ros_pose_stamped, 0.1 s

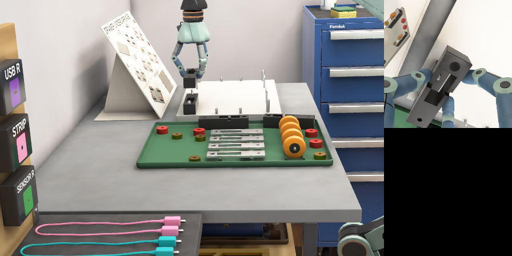R 589 -199 870, 1 0 -100, -99 -11 -1, 42, tips 0 -32 147, 24 14 146, -23 14 146. Base. Camera 237 1612 1238, 19 -94 -28, -98 -19 -4
pose: {position: {x: 0.5894, y: -0.1988, z: 0.8697}, orientation: {x: -0.744, y: 0.668, z: -0.005, w: 0.003}}
gripper: {position: 0.0415}
thumb: {thumb_x: 0.0000, thumb_y: -0.0319, thumb_z: 0.1465}
index: {index_x: 0.0236, index_y: 0.0136, index_z: 0.1457}
middle: {middle_x: -0.0233, middle_y: 0.0139, middle_z: 0.1457}
base: {forward: 0.0000, left: 0.0000, turn_left: 0.000}

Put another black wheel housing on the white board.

pose: {position: {x: 0.5892, y: -0.1991, z: 0.8699}, orientation: {x: -0.744, y: 0.668, z: -0.004, w: 0.004}}
gripper: {position: 0.0267}
thumb: {thumb_x: 0.0000, thumb_y: -0.0242, thumb_z: 0.1442}
index: {index_x: 0.0225, index_y: 0.0084, index_z: 0.1447}
middle: {middle_x: -0.0223, middle_y: 0.0088, middle_z: 0.1447}
base: {forward: 0.0031, left: -0.0291, turn_left: -0.002}
